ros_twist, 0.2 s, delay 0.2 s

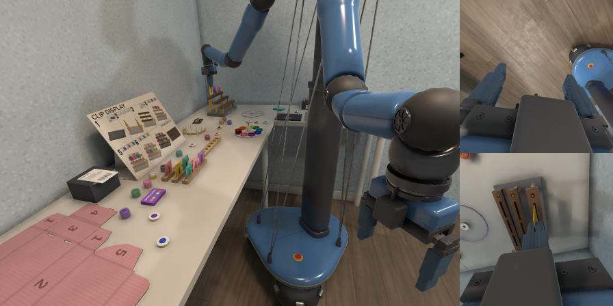R 199 -779 205, 0 0 -100, 73 -69 0, 1. L 307 677 146, 0 0 -100, 0 -100 0, 94. Base. Camera 626 856 473, -28 -86 -43, -94 34 -7

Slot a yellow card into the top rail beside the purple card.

right_twist: {linear: {x: 0.000, y: 0.000, z: -0.023}, angular: {x: 0.00, y: 0.00, z: 0.00}}
right_gripper: {position: 0.000}
left_twist: {linear: {x: 0.000, y: 0.000, z: 0.000}, angular: {x: 0.00, y: 0.00, z: 0.00}}
left_gripper: {position: 0.094}
cmd_vel: {linear: {x: 0.000, y: 0.000}, angular: {z: 0.00}}
